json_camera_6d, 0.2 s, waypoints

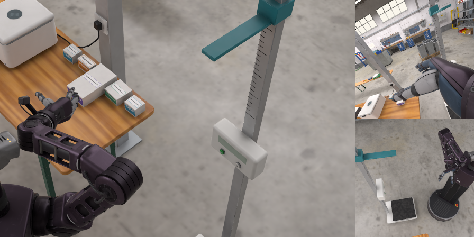R -337 -60 1619, -38 -37 85, 92 -27 29, 81, tips 30 -1 105, 18 93 103, 3 94 105, -11 91 102, -24 88 86. Camera 2769, 4 -63 -77
{"arm": {"position": [-0.337, -0.060, 1.619], "rotation": [-0.125, -0.889, -0.440, 0.917, -0.273, 0.292], "gripper": 0.081, "thumb": [0.030, -0.001, 0.105], "index": [0.018, 0.093, 0.103], "middle": [0.003, 0.094, 0.105], "ring": [-0.011, 0.091, 0.102], "little": [-0.024, 0.088, 0.086]}}

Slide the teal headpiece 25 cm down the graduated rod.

{"arm": {"position": [-0.337, -0.059, 1.619], "rotation": [-0.127, -0.889, -0.439, 0.917, -0.274, 0.291], "gripper": 0.042, "thumb": [0.059, 0.074, 0.071], "index": [0.022, 0.120, 0.083], "middle": [0.003, 0.122, 0.092], "ring": [-0.014, 0.117, 0.087], "little": [-0.030, 0.099, 0.077]}}
